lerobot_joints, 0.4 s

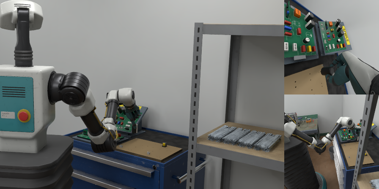R joints 31 13 94 5 -83 -20, 584 -354 86, 10 -33 -94, 98 20 3, 15, tips 15 25 124, 15 65 126, 7 44 65, -10 42 58, -22 41 52. Torso joints 452. Base. Camera -1264 -537 590, 98 8 -18, 8 -100 3
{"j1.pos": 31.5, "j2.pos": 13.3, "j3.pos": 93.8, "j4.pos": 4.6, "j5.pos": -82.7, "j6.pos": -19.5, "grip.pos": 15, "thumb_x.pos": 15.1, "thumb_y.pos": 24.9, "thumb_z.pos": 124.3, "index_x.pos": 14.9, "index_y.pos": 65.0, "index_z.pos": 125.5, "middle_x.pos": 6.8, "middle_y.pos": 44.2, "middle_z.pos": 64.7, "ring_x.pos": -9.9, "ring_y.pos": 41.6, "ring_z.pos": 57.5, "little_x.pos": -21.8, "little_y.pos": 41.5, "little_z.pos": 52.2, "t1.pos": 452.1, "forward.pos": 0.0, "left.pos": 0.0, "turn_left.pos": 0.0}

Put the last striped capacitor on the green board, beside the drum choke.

{"j1.pos": 34.9, "j2.pos": 13.1, "j3.pos": 91.1, "j4.pos": 21.5, "j5.pos": -83.4, "j6.pos": -40.1, "grip.pos": 0, "thumb_x.pos": 15.4, "thumb_y.pos": 33.4, "thumb_z.pos": 122.5, "index_x.pos": 15.9, "index_y.pos": 56.9, "index_z.pos": 123.4, "middle_x.pos": 6.7, "middle_y.pos": 44.2, "middle_z.pos": 65.1, "ring_x.pos": -10.0, "ring_y.pos": 41.8, "ring_z.pos": 57.4, "little_x.pos": -21.2, "little_y.pos": 41.0, "little_z.pos": 52.3, "t1.pos": 452.1, "forward.pos": 0.0, "left.pos": 0.2, "turn_left.pos": 0.0}
